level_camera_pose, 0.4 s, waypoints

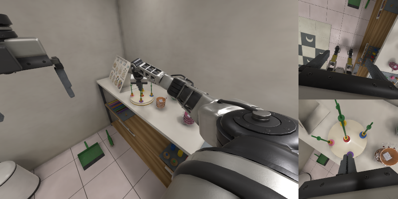R -66 357 654, 1 93 38, 100 0 -2, 2. L -247 132 179, 0 100 0, 71 0 71, 110. Base. Head -45 35. Camera 504, 0 57 82, 100 0 0
R483589413501593538600500498002 L438533295500600500571500571110 B500500500 E500500

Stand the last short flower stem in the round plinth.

R483590413501593538600500498030
